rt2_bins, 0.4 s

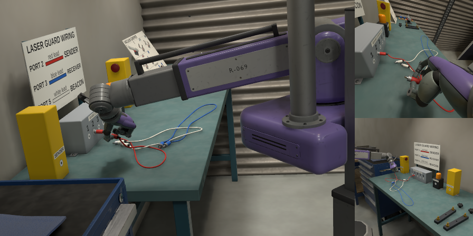R 580 356 72, 42 15 -90, 34 -94 0, 0, tips 17 36 105, 21 58 104, 7 32 70, -7 29 64, -17 31 57. Base. Camera -683 840 527, 83 -47 -29, -52 -85 -11

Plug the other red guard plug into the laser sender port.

0 100 192 118 125 133 184 254 129 129 128 128 128 128 128 128 128 128 128 128 128 128 128 128 128 128
